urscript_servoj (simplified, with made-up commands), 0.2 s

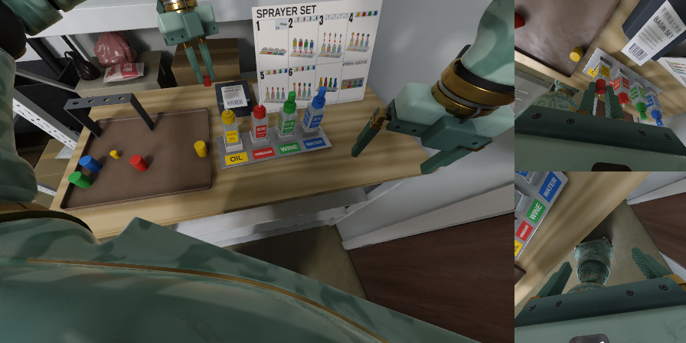R joints 121 43 -95 122 -107 109 -137, 398 -156 201, -1 0 -100, 0 -100 0, 110. L joints 113 49 -94 82 159 -122 129, 513 272 207, -21 -25 -94, 78 -63 -1, 18. Torso joints 279. Base. Head 18 60. Camera 154 21 457, 48 15 -87, 31 -95 0
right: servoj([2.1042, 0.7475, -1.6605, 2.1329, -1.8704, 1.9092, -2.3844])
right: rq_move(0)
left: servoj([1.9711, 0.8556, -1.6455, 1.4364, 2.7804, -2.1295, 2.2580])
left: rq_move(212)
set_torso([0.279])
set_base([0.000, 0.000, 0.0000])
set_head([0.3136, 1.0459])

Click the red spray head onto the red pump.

left: servoj([1.9686, 0.7602, -1.6400, 1.4805, 2.7206, -1.9856, 2.3802])
left: rq_move(255)
set_base([0.000, 0.000, 0.0001])
